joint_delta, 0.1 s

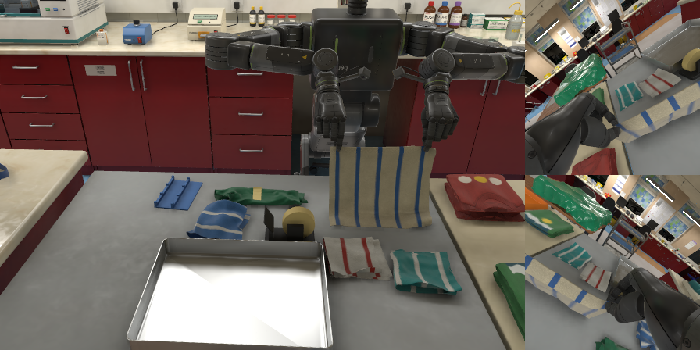R joints 99 40 -95 117 48 -74 86, 514 -98 994, 17 8 -98, 99 0 17, 0, tips 15 41 124, 17 53 125, 7 45 63, -10 43 56, -22 42 51. L joints 89 46 -83 119 46 -77 77, 513 134 994, 17 -9 -98, -99 0 -17, 0, tips 16 -41 124, 18 -55 125, 6 -45 62, -10 -43 56, -22 -42 51. Torso joints 275. Base. Camera 1567 -259 1520, -86 -3 -51, -3 100 0

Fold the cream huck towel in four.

R474509488545459484538500t502516494i502486494r500500500l500500500 L471515487548456491535500t501484494i501515494m500500500r499500500l501501500 B500500500
